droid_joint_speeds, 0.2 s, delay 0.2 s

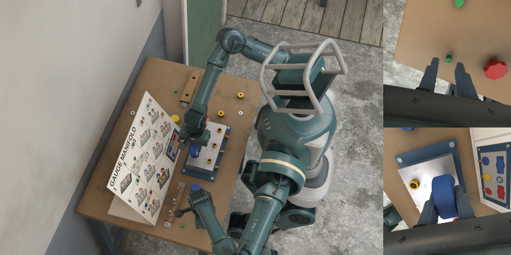R joints 121 -8 -128 96 -54 51 171, 377 61 101, 0 0 -100, 100 -3 0, 26. L joints 101 87 -125 136 -101 76 -115, 256 320 38, -11 -3 -99, 26 -97 0, 28. Torso joints 387. Base. Camera 80 984 1784, 17 -51 -85, -95 -30 -1

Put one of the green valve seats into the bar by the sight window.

[0.00, 0.00, 0.00, 0.00, 0.00, 0.00, 0.00, 1.00, -0.23, -0.15, -0.12, -0.08, -0.22, -0.27, 0.12, 0.74, 0.000, 0.000, 0.000, 0.00]
